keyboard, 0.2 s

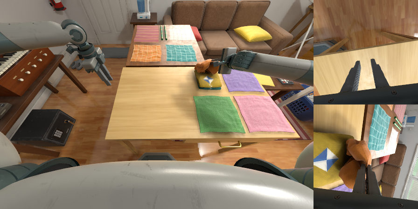R 380 436 614, 1 59 81, 0 -81 59, 4. L -280 445 446, 14 99 0, 1 0 100, 30. Base. Head 0 57. Camera 1339, 0 84 54, 100 0 0

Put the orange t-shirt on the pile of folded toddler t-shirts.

R> f9 s12 i2 x4
